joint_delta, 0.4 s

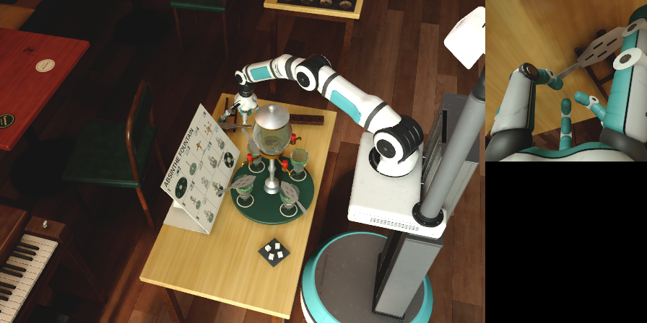R joints 31 75 53 3 50 45, 667 -359 62, 5 1 -100, 21 -98 0, 28, tips 0 -22 133, 112 -36 130, 13 18 132, -13 18 132, -113 -36 129. Torso joints 773. Base. Camera 204 1054 1609, 21 -59 -78, -96 -27 -5

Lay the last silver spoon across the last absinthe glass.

R490555441499504511500t500500500i500500500m500500500r500500500l501500500
